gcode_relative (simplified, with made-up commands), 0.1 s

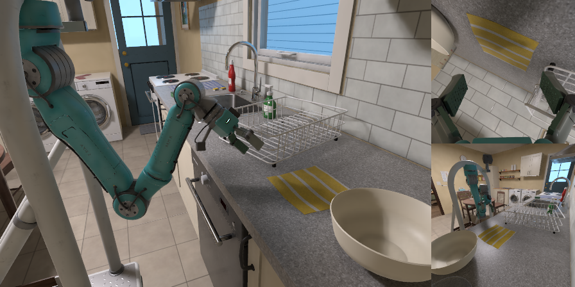R 807 -224 1028, 63 -40 -67, 3 87 -50, 96. Camera 499 -804 1339, 29 87 -41, 94 -34 -4

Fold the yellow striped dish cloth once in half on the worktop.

G91 G1 X1.0 Y-0.1 Z-1.3 A0.5 B-0.1 C0.0 S56.0
